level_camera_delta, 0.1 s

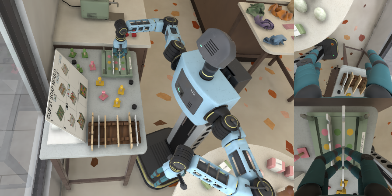R -9 1070 1071, 1 100 4, 99 -2 12, 0, tips 19 -7 131, 19 9 131, -19 8 130, -19 -8 130. L 249 981 288, 0 100 0, -93 0 -37, 112, tips 19 66 131, 19 -66 131, -19 -66 131, -19 66 131. Base. Camera 2031, 13 81 57, 99 -16 0

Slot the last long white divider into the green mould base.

R500525505501500500500t500513494i500480490m500482491r500516491 L500500500500500500500 B500500500
